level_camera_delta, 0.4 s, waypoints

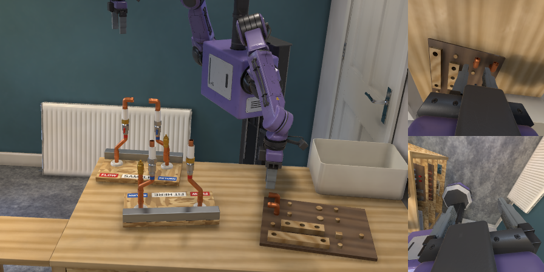R -356 455 2159, 0 100 0, -46 0 89, 94. L 244 746 1346, -1 100 0, 10 0 100, 33. Base. Camera 878, 2 41 91, 100 -4 0

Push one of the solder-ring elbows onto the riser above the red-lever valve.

R500500500 L528544502499506499500 B500500500
